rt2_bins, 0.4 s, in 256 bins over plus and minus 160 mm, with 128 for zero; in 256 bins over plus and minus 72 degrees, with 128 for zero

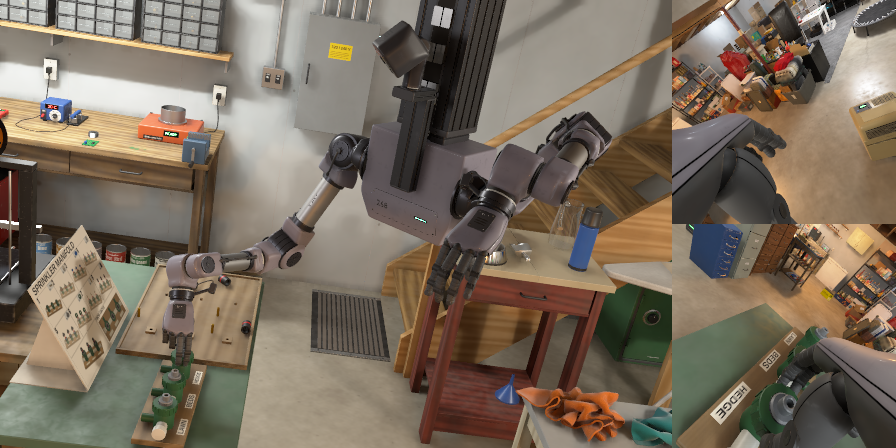R 504 -313 84, -1 0 -100, 66 75 -1, 50, tips 15 14 124, 23 80 125, 5 79 125, -12 42 57, -28 40 52. L 592 425 634, 0 0 -100, -100 0 0, 96, tips 15 12 123, 26 -105 124, 5 -106 125, -16 -106 122, -40 -102 103. Base. Camera 1662 928 1148, -76 -54 -36, -62 77 16

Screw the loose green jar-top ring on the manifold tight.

0 129 129 128 129 128 48 161 128 128 128 128 128 128 128 128 128 128 128 128 128 128 128 128 128 128 128 128 128 0 128 128 128 128 128 128 128 128 128 128 128 128 128 128 128 128 128 128
